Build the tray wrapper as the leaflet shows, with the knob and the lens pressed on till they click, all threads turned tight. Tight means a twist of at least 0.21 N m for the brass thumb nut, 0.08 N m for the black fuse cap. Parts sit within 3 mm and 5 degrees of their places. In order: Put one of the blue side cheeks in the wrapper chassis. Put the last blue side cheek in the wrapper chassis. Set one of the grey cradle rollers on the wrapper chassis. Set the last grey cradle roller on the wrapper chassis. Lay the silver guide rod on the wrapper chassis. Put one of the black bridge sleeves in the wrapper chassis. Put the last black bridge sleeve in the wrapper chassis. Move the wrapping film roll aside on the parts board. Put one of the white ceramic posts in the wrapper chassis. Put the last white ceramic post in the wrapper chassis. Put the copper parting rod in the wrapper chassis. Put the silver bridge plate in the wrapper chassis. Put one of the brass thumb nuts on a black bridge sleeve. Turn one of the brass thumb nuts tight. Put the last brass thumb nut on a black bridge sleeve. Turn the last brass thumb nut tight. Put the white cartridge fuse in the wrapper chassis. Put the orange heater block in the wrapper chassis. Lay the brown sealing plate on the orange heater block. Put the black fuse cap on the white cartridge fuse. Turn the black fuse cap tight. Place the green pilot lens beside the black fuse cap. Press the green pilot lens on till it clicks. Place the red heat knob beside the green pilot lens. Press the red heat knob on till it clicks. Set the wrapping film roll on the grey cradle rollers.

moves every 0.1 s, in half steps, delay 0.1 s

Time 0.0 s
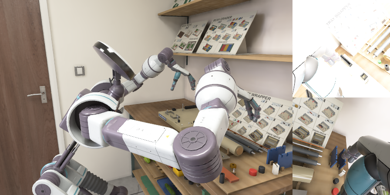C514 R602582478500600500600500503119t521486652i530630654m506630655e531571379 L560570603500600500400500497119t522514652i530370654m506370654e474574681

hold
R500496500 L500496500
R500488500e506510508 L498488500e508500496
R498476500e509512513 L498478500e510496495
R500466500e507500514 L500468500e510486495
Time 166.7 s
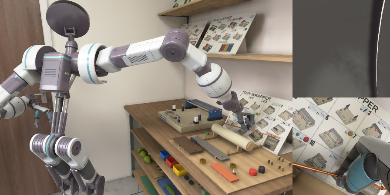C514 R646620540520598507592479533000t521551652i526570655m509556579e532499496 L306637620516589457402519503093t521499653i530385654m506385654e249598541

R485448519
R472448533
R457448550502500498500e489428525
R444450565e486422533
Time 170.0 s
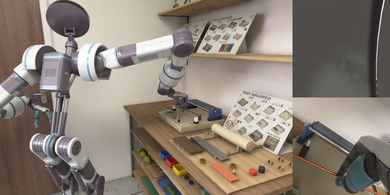C514 R568616633528596510590471531000t522550652i524570655m509556579e546497533 L306637620517589457402520503093t521499653i530385654m506385654e249598541

R500510500
R500510500
R500510500
R498510500
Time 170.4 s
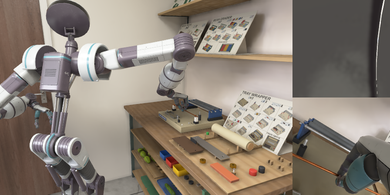C514 R569618633527596509593471524000t522550652i524570655m509556579e547502533 L307637620516589457402519503093t521499653i530385654m506385654e249598541

R500510500
R500510500
R500508500
R500506500
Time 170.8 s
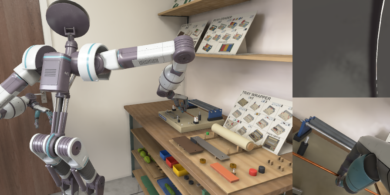C514 R569620633527596509593471524000t522550652i524570655m509556579e548505532 L306637620516589457402519503093t521499653i530385654m506385654e249598541

hold
hold
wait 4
Rt503512496i502487496
Rt501505499i501495499
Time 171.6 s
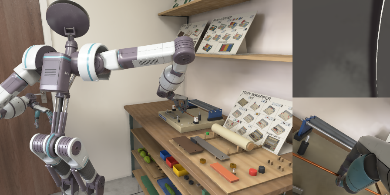C514 R569621633527596509593471524000t522550652i524570655m509556579e548506532 L306637620516589457402520503093t521499653i530385654m506385654e249598541

Rt500499500i500500499
Ri500501500
hold
Rt501499500i500501500
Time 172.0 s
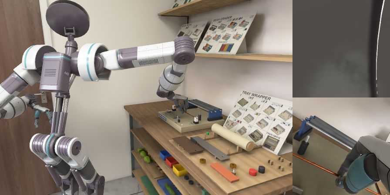C514 R569621633527596509593471524000t522549653i524572655m509556579e548506532 L306637620517589457402520503093t521499653i530385654m506385654e249598541

Rt501498500i500501500
hold
Rt500499500i500501500
R498494500t500498500m500500502
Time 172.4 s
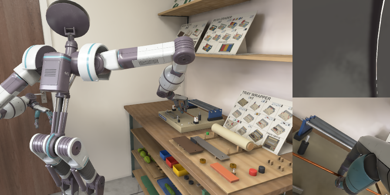C514 R569621633527596509593471524000t522547653i524573655m509556579e548506532 L306637620516589457402519503093t521499653i530385654m506385654e249598541

R496488498t499497500m500501505
R496478498t499497500m500499505e496468508
R494468496t499496501i499501500m500499509
R499460484t499494501i499504500
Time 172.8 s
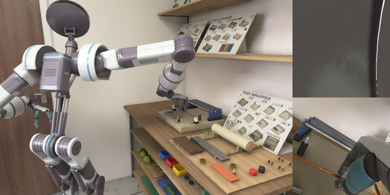C514 R568619632527596509593471524000t522544653i524574655m509556583e547503533 L306637620516589457402519503093t521499653i530385654m506385654e249598541

R506456468500500502500t500491500i499508500m500501505
R515458447500500504500t500489500i499510500m500500503
R522464427498498506500t500488500i498511500
R529472407498498508500t500488500i499511500m500500502e451386487
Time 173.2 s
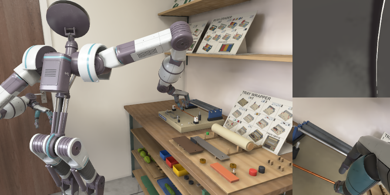C514 R569610625526596509593472524012t521536653i523581655m509555590e543485533 L306637620517589457402520503093t521499653i530385654m506385654e249598541

R530480393495498510500t500488500i499511500m500500502
R530488387496498508500t500488500i499511500
R528496385496498508500t500490500i499509500
R526502383495498510500t500494500e458454464
